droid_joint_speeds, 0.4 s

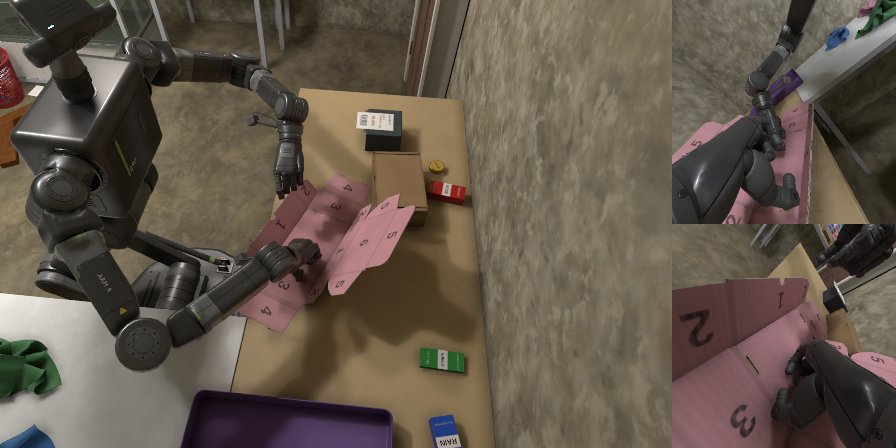R joints 59 46 -71 99 79 -49 -43, 481 -123 -3, 25 -2 -97, 11 99 1, 11, tips 16 28 104, 18 65 104, 7 43 73, -10 40 65, -21 39 58. L joints 54 43 -56 109 96 -56 -41, 410 42 101, 4 -31 -95, -3 95 -32, 29, tips 16 -16 107, 16 -77 108, 6 -43 74, -10 -40 66, -21 -39 59. Torso joints 269. Base. Camera 605 -732 1053, -4 58 -81, 100 9 1

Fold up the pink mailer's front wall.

[0.00, 0.00, 0.00, 0.00, 0.00, 0.00, 0.00, 0.84, 0.000, 0.000, 0.000, 0.000, 0.000, 0.000, 0.000, 0.000, 0.000, 0.000, 0.000, 0.000, 0.000, 0.000, 0.000, 0.36, -0.49, -0.31, -0.79, -0.12, -0.62, -0.57, 0.79, 0.000, 0.005, 0.002, 0.000, 0.009, 0.001, 0.000, -0.003, 0.000, 0.003, 0.000, 0.001, 0.001, 0.003, 0.002, 0.000, 0.000, 0.000, 0.000]
